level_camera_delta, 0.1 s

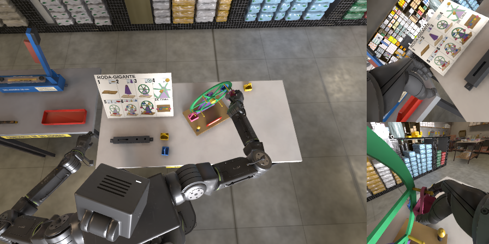R 288 1041 569, -35 74 58, 85 0 52, 48, tips 13 8 105, 20 68 105, 6 68 105, -8 36 47, -19 35 43. L -491 1067 301, -5 93 37, -18 36 -91, 28, tips 13 -19 104, 20 -59 105, 5 -60 105, -8 -34 55, -18 -32 50. Base. Camera 1228, 1 93 36, 100 -1 0

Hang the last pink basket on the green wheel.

R500500500500500500502t500498500i500501500m500501500r500499500l500500500 L500500500500500500499t500500500i500500500r500500500l499500500 B500500500
